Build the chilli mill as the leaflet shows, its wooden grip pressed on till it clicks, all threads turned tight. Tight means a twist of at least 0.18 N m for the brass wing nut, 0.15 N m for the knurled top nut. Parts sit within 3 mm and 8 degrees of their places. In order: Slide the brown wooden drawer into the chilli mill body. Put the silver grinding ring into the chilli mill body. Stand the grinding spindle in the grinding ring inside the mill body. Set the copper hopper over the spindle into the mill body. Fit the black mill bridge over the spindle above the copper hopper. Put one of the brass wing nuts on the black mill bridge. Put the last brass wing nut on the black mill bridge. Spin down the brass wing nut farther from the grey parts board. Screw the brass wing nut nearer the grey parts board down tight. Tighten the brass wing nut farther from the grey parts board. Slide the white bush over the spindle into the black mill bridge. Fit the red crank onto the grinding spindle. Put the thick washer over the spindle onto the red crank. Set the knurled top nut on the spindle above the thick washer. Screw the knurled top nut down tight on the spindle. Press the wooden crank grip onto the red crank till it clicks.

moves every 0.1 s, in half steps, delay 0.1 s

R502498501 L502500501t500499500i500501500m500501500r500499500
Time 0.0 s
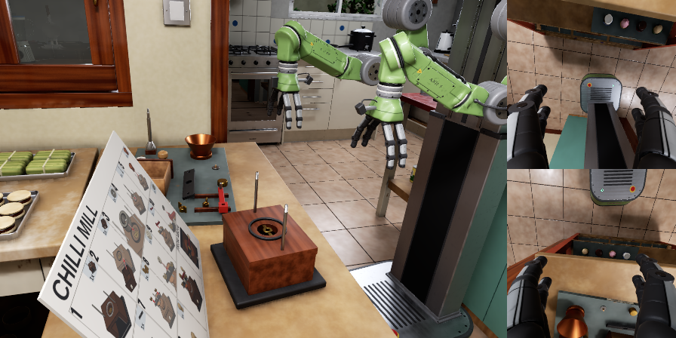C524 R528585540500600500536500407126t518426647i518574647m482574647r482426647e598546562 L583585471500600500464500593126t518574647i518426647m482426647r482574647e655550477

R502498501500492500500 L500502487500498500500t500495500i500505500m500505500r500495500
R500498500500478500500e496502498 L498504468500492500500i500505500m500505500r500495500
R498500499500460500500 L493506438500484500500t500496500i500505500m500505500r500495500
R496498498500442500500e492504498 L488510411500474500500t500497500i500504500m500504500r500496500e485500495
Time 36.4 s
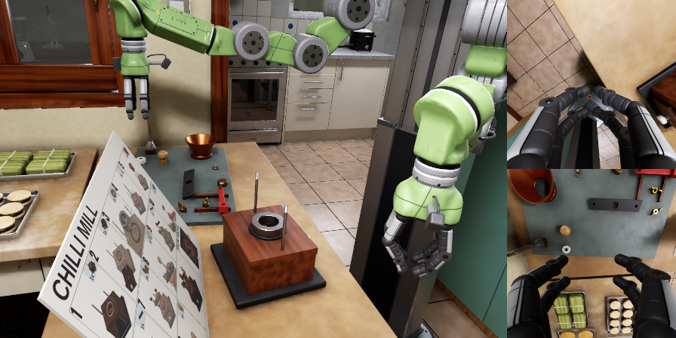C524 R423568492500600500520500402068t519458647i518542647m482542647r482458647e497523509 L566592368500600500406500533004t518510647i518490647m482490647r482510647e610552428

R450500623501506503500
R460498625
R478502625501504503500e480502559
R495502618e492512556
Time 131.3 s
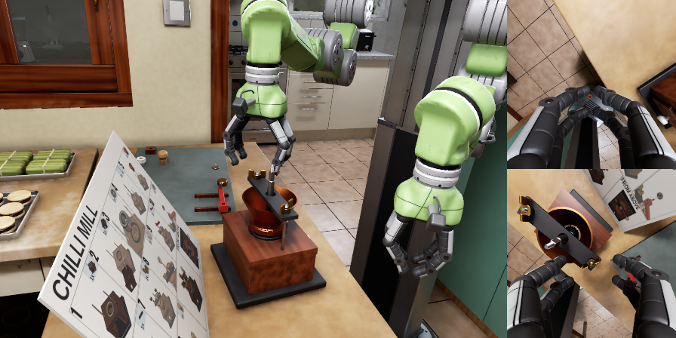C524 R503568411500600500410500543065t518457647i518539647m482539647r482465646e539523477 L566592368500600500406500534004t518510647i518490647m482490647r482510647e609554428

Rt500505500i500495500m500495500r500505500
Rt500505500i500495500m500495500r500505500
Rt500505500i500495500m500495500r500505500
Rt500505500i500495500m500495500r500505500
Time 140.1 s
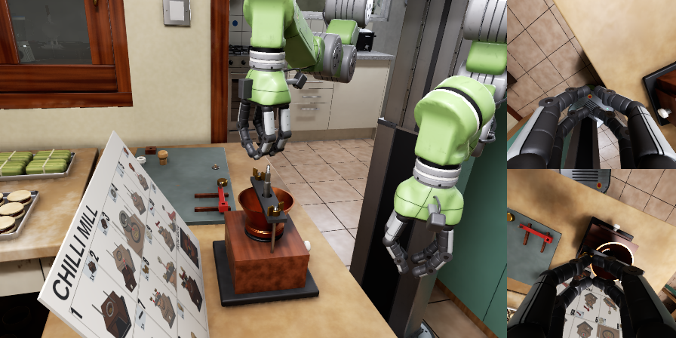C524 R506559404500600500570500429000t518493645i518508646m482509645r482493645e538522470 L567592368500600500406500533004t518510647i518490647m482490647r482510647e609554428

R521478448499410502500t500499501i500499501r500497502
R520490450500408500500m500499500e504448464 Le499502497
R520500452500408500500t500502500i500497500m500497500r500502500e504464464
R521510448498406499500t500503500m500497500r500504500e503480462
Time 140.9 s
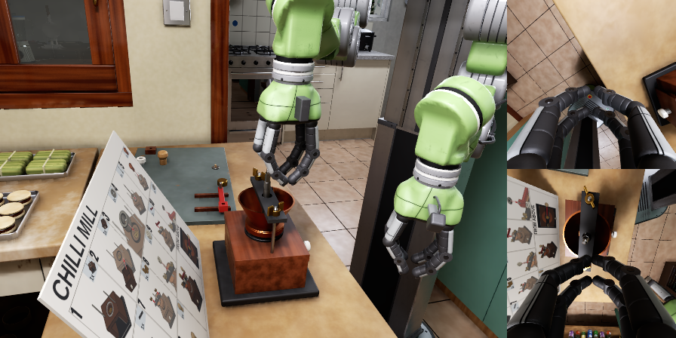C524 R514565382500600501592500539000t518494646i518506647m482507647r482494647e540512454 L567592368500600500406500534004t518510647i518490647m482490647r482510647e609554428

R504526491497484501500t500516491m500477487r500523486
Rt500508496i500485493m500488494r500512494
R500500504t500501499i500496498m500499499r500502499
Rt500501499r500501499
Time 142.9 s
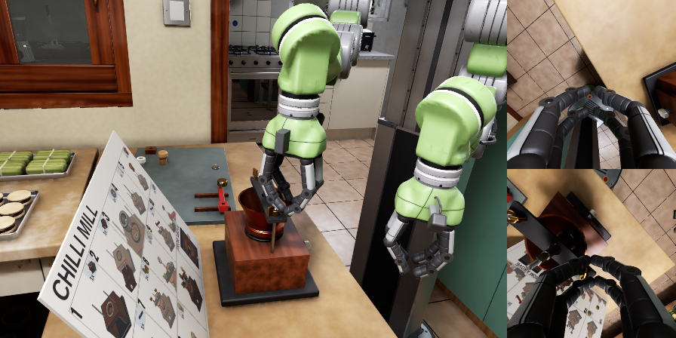C524 R516573379499600499577500436000t518493646i518506646m482511647r482500643e541523452 L567592368500600500406500533004t518510647i518490647m482490647r482510647e609554428

R498502508501572498500m500494498r500496501
R499502511501572498500
R499502511500572500500m500493497r500493503
R499504511500554500500m500493497
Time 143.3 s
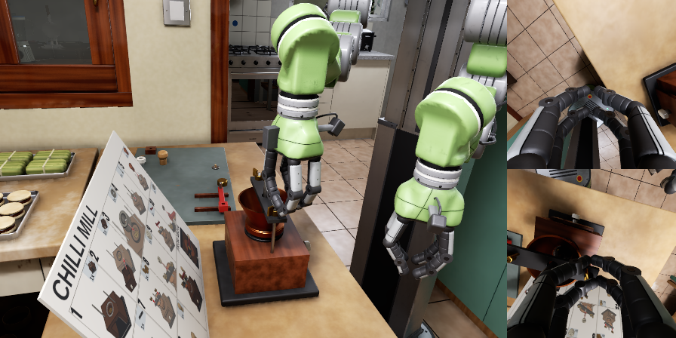C524 R515573379499600499537500407000t518493646i518506646m482514648r482504640e540524452 L567592368500600500406500533004t518510647i518490647m482490647r482510647e609554428

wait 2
Ri500496499m500492497r500490505
hold
R498502513
R498500513
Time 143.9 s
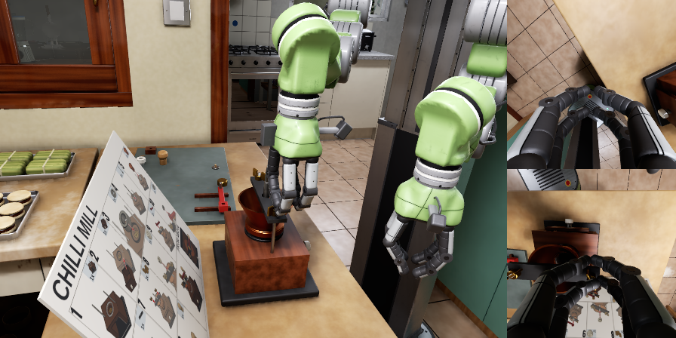C524 R516573379499600499527500404000t518493646i518506646m482515648r482505640e540524452 L567592368500600500406500534004t518510647i518490647m482490647r482510647e609554428

R499494511
R500486509r500491504
R503474508500492500500
R502464505500478500500
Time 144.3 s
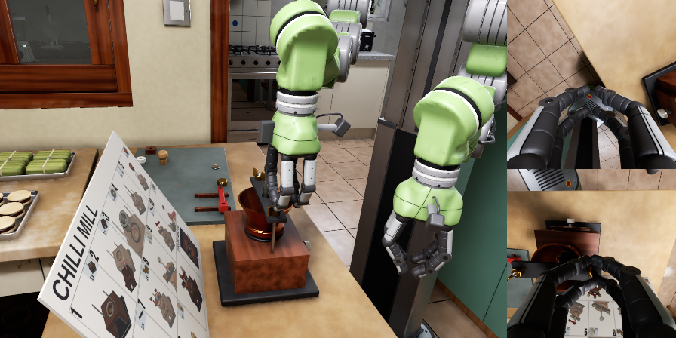C524 R515571380499600500527500404000t518493646i518506646m482510646r482498643e540523452 L566592368500600500406500534004t518510647i518490647m482490647r482510647e609554428

R500468504500452500500
R498480504501426498500
R496492503503406499500r500501500
R495496502500398500500
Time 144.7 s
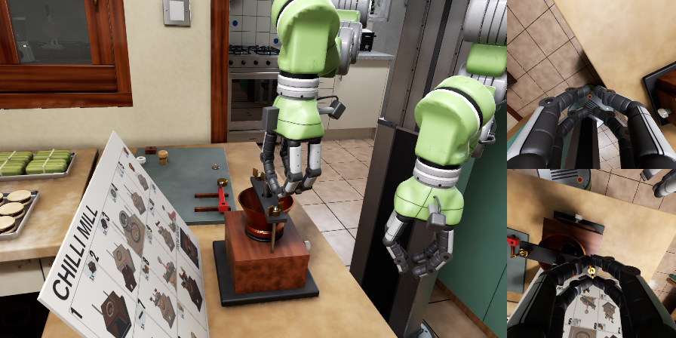C524 R515566380500600500555500416000t518493646i518506646m482508645r482494644e540520452 L567592368500600500406500534004t518510647i518490647m482490647r482510647e609554428

R496500503500394500500e497478501
R497500505500394500500
R498496504500394500500m500498499
R500500504500394500500r500502499
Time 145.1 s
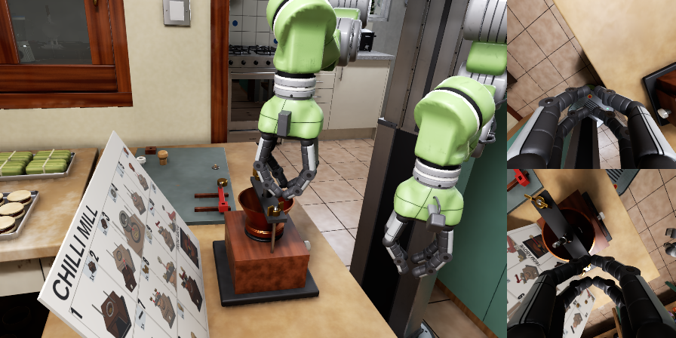C524 R514566380500600500599500484000t518493646i518506646m482508645r482494645e539514452 L566592368500600500406500533004t518510647i518490647m482490647r482510647e609554428

R496498503499394502500m500497499
R498500504499394502500m500497500
R498498504500394500500r500502500e498490499
R498498504500394500500e497496496
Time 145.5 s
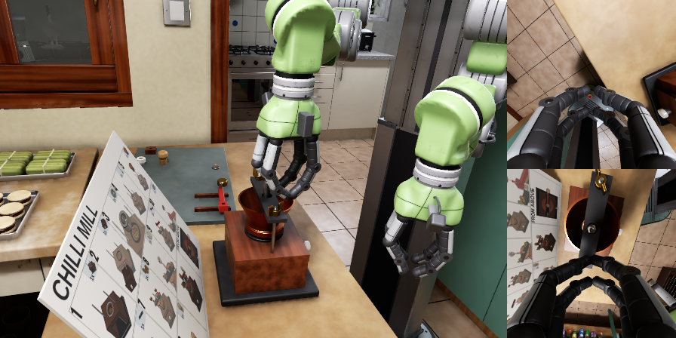C524 R513566379499600500583500556000t518493646i518506646m482508646r482494644e539511452 L566592368500600500406500533004t518510647i518490647m482490647r482510647e609554428

R496498503500394500500t500498500i500501500m500501501r500497501
R498498504500394500500t500500501m500499501r500500501e499496497
R498498504499394502500m500498501
R497500505499394502500e498506499 Le497498496
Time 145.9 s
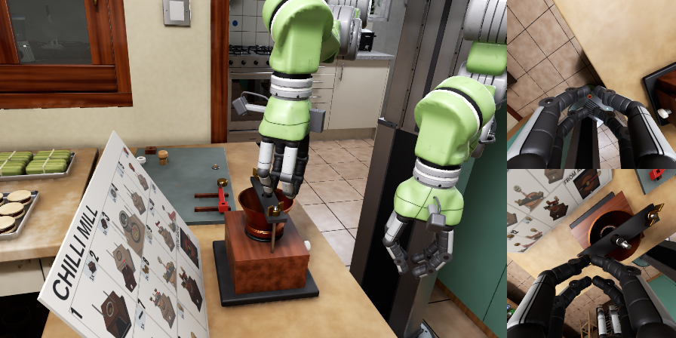C524 R513566379500600500522500598000t518492646i518507647m482508647r482493646e539511452 L566592368500600500406500534004t518510647i518490647m482490647r482510647e609554428

R498498504500394500500t500501499i500497499m500496498r500502499
R498498504500394500500t500512493i500480490m500480489r500518490
R498498504500394500500t500522486i500467477m500467477r500532478
R498500504500394500500i500469478
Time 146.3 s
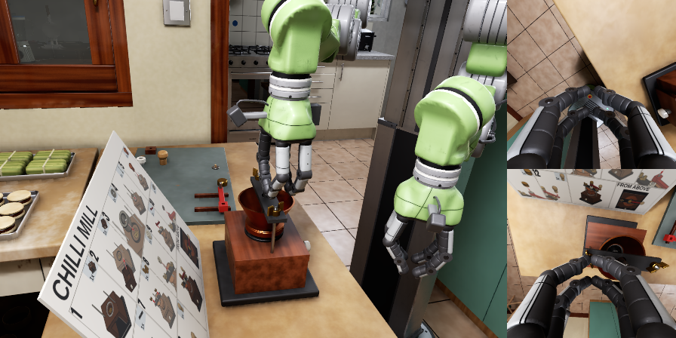C524 R512566379499600500457500590000t518493646i518505646m482505646r482494646e539509452 L567592368500600500406500533004t518510647i518490647m482490647r482510647e609554428

R496498503499394502500t500514492i500478487m500478487r500521488
R496498503499394502500t500506496i500488493m500488493r500511494
R496502504500398500500t500499500i500499499m500498499r500501499
R497504505500402500500t500498500i500500499m500500499r500500499
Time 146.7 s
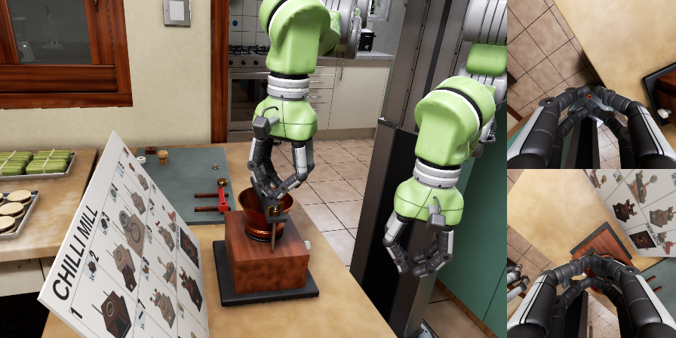C524 R511567379499600499404499528000t518493645i518504645m482505645r482494645e538503452 L567592368500600500406500534004t518510647i518490647m482490647r482510647e609554428

R498506504500420500500r500500499
R498510504500444500500i500499500
R498508504498470499500t500508496i500489495m500489494r500511495
R500504504498488499500t500518490i500475484m500474484r500525485
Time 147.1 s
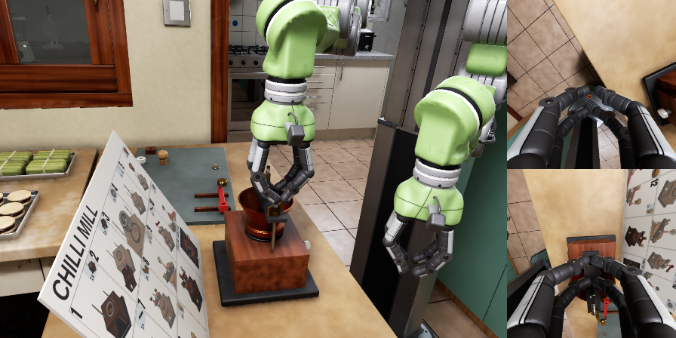C524 R510568379500600499403500478000t518491645i518505645m482506645r482493644e538503452 L566592368500600500406500534004t518510647i518490647m482490647r482510647e609554428

Rt500525484i500467474m500466474r500534475
Rt500517489i500475482m500474482r500525483
Rt500510494i500484491m500484490r500516491
Rt500503498i500494497m500493497r500506497
Rt500496501i500503501m500502501r500497501
Ri500503501m500502501r500497501
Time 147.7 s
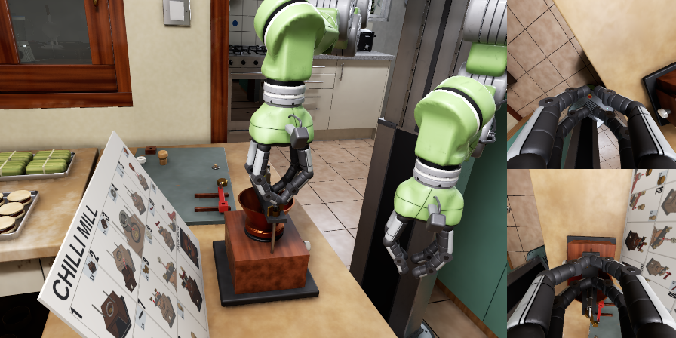C524 R510569379500600499403500475000t518492644i518504644m482505644r482494643e538503452 L567592368500600500406500534004t518510647i518490647m482490647r482510647e609554428

hold
Rt500505498i500494497m500494496r500506497
Rt500517492i500478487m500478486r500522487
Rt500525485i500467475m500467475r500533476
